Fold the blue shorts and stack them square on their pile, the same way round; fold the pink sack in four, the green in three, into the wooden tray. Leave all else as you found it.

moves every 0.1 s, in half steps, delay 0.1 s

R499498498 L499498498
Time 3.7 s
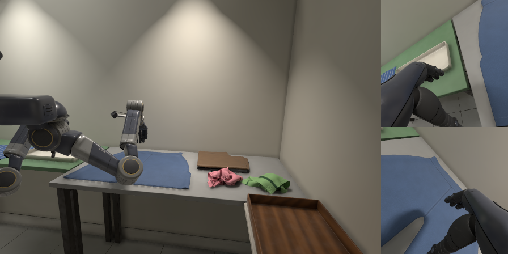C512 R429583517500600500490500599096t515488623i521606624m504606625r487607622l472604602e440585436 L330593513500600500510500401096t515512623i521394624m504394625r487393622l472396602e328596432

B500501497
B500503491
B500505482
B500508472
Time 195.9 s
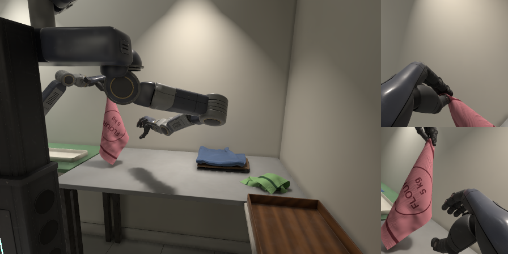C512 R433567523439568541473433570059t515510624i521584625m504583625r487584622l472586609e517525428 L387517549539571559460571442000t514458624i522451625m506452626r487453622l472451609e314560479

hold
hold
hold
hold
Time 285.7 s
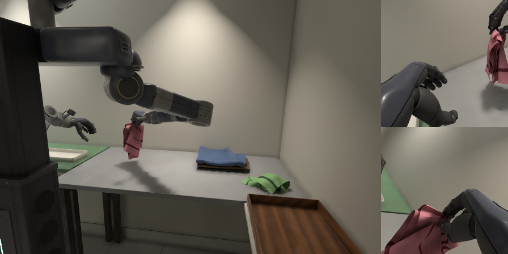C512 R420564547458574553456432559000t515546621i518560625m505559626r487553621l472555610e507533450 L365574529544585528487537408057t515489624i521417625m504417625r487416621l473414610e345582426

R503498500499516506500 L513490515498498487500t500502500i500499500m500499500r500499500
R503498500499516506500 L516490515498496487500t500501500i500499500
R502500499496516505500 L516492515498496487500t500502500i500498500m500498500r500498500l500499500
R500500497494516505500 L519492516498498487500
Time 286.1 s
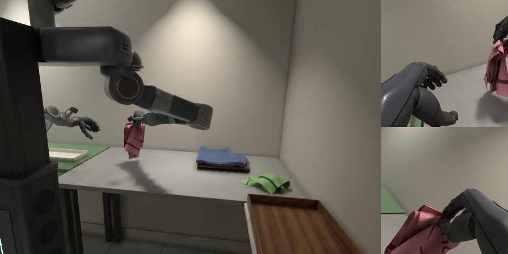C512 R421564548462573557468432566000t514546621i518560625m505559626r487553621l472555610e507534450 L370572533553581527493536407061t515491624i521415625m504415625r487415621l472412609e340582429

R502500499494516505500 L520490517499496486500t500502500i500498500m500498500r500498500l500498500
R502500499491514504500 L526490518498496484500
R503502500486514505500 L531488519497498482500t500502500i500498500m500498500r500498500l500499500
R503502500482512506500 L535486521497498482500
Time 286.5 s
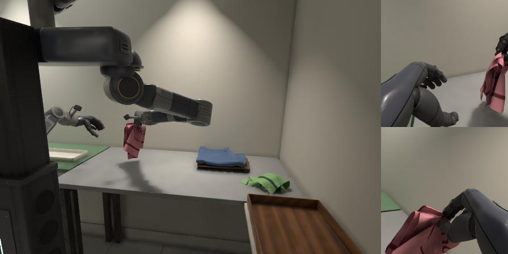C512 R422565548465576555477436573000t514545621i518560625m505559626r487553621l472555610e507530453 L375570538560575527498535406064t515492624i521414625m504414625r487413621l472411609e335582433

R503502500479510505500 L538486524497496482500t500502500i500498500m500498500r500498500l500498499
R503502500476510505500e496426535 L541486525497496482500
R503504500476510505500 L542486524497496482500t500502500i500498500m500498500
R503504500479508505500 L537488520498496484500i500499500m500499500r500499500
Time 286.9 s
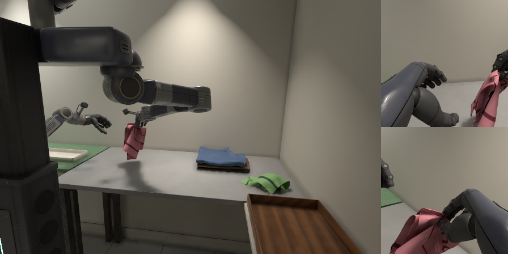C512 R422566548465583544486449585000t514545621i518560625m505559626r487553621l472555610e506516460 L385567543569567527505532405068t515494624i521412625m504412625r487411621l472409608e330581440

R503502500481506504500 L530488518499496486500i500499500m500499500l500501500e483494527
R502500499485506503500 L524490512500498490500
R499500498491504501500 L516494508500498493500l501501501
R499500498494502499500
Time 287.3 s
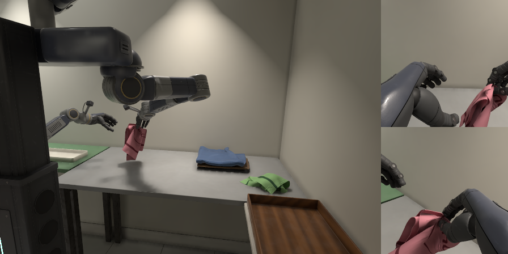C512 R423567548465586536490458590000t514545621i518560625m505559626r487553621l472555610e504507463 L390565547574561527510531405069t515495624i521411625m504411625r487411621l472410609e327580445

L502498499
R500498497500500500500 Ll500498500
hold
hold
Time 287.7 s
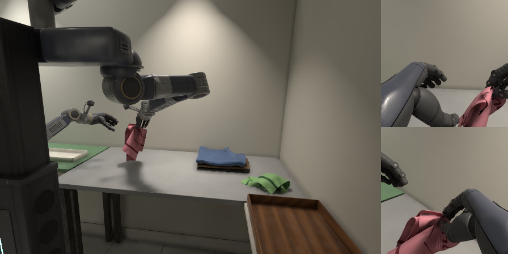C512 R423567548465587535491460591000t514545621i518560625m505559626r487553621l472555610e504506464 L391565547574561528510531405069t515495624i521411625m504411625r487411621l473410609e327580445

hold
R499498498 L497500500
hold
hold
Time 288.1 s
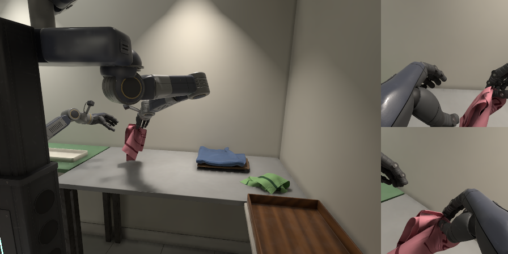C512 R423567548465587535491460591000t514545621i518560625m505559626r487553621l472555610e504506464 L391565547574561528510531405069t515495624i521411625m504411625r487411621l473410609e327580445

R499498498
hold
hold
hold
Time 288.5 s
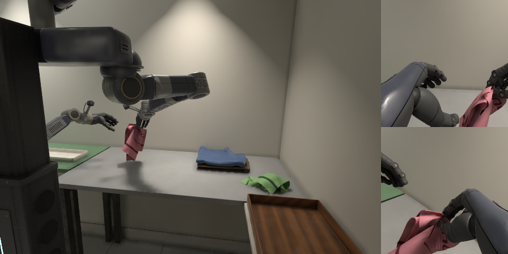C512 R423567548465587535491459591000t514545621i518560625m505559626r487553621l472555610e503506464 L391565547574561528510531405069t515495624i521411625m504411625r487411621l473410609e327580445

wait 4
L499500498499498498500
L500502497499496496500
L502502496497494492500
L503504498496492491500r500499500
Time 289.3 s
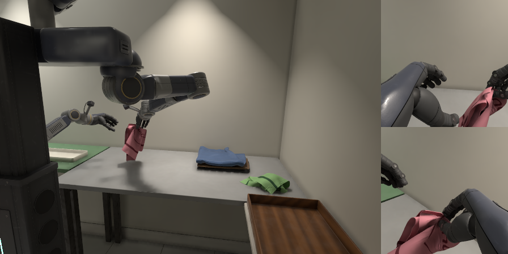C512 R423567548465587535491459591000t514545621i518560625m505559626r487553621l472555610e503506464 L391565547575559529513529405069t515495624i521411625m504411625r487411621l473410609e328581444

L503506498496490488500
L503508498495490486500
L506508498494488485500
L506508498494488485500t500501500i500499500m500499500l499498499
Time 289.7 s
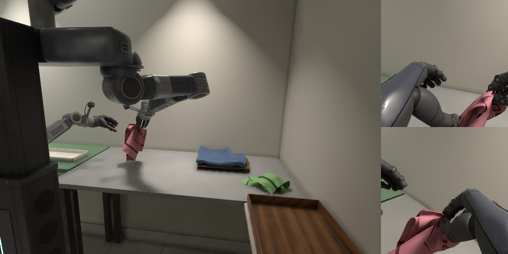C512 R423567548465587535491459591000t514545621i518560625m505559626r487553621l472555610e503506464 L392567548578553533524523406069t515495624i521411625m504411625r487410621l473410609e332582440

L505506496495488484500
L503506498497488485500
L505508496495488486500
L506506498494488485500
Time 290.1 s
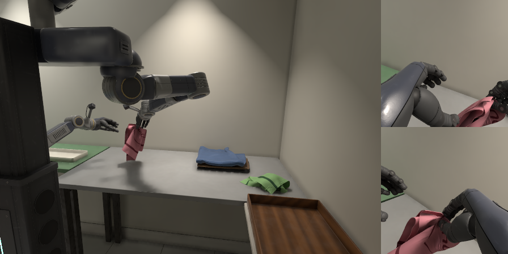C512 R423567548465587535491459591000t514545621i518560625m505559626r487553621l472555610e503506464 L394569548581544539536515408071t515496624i521410625m504410625r487410621l473412609e335582436

L506506498494488485500
L503508498494488485500l499496499
L505508496494488485500
L506508498495488486500
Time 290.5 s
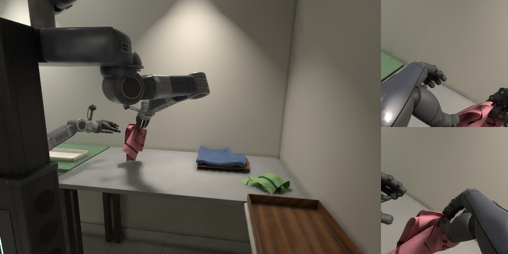C512 R423567548465587535491459591000t514545621i518560625m505559626r487553621l472555610e503506464 L395570548582536544545506411071t515496624i521410625m504410625r487410621l472409608e337582434

L504506499496490488500
L503504498497492490500
L502502496497494492500
L500502497498494494500
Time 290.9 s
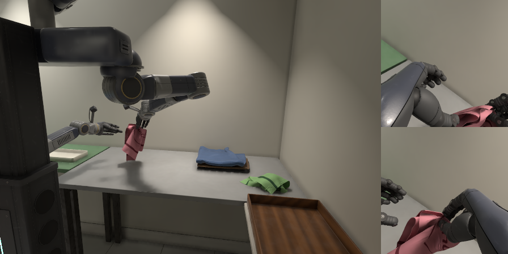C512 R423567548465587535491459591000t514545621i518560625m505559626r487553621l472555610e503506464 L396571548582532548550501414071t515496624i521410625m504410625r487410621l472408608e338582432

hold
L499500498499500498500
hold
hold
